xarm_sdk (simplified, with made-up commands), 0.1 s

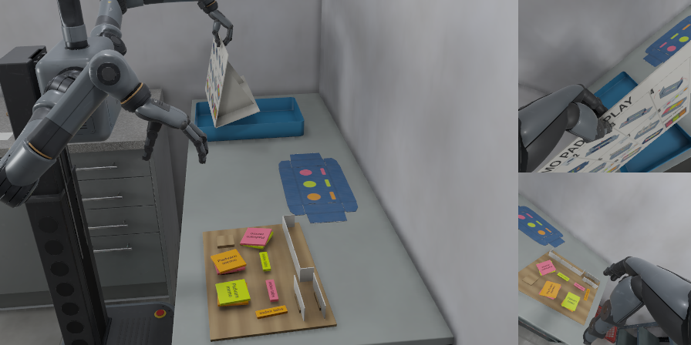R 345 -498 423, 0 0 -100, 100 0 0, 96, tips 17 -13 122, 29 106 123, 6 107 125, -18 107 121. L 462 620 371, -21 0 -98, -98 0 21, 0, tips 17 -41 123, 24 -56 124, 6 -54 125, -13 -54 120. Base. Camera 454 -1511 909, 6 88 -47, 100 -9 -3
right.set_servo_cartesian([344.7, -498.0, 422.8, -179.9, 0.0, 90.0])
right.set_gripper_position(850)
right.move_thumb(16.8, -12.7, 121.9)
right.move_index(29.1, 106.0, 123.5)
right.move_middle(5.6, 107.0, 124.6)
right.move_ring(-18.0, 106.8, 121.1)
left.set_servo_cartesian([462.1, 620.4, 371.1, 167.7, -0.1, -89.9])
left.set_gripper_position(0)
left.move_thumb(16.7, -40.6, 123.0)
left.move_index(24.3, -55.5, 123.5)
left.move_middle(5.6, -53.8, 124.9)
left.move_ring(-13.2, -54.1, 119.8)
base.move(0.0, 0.0, 0.0)

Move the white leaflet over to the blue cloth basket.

right.set_servo_cartesian([343.4, -499.7, 422.5, -180.1, 0.0, 90.0])
left.set_servo_cartesian([443.2, 621.8, 359.9, 167.8, 0.2, -89.9])
left.move_thumb(18.1, -57.6, 116.0)
left.move_index(23.4, -47.0, 120.1)
left.move_middle(5.6, -45.8, 121.0)
left.move_ring(-13.4, -53.9, 119.7)
base.move(-0.2, 0.0, 0.0)
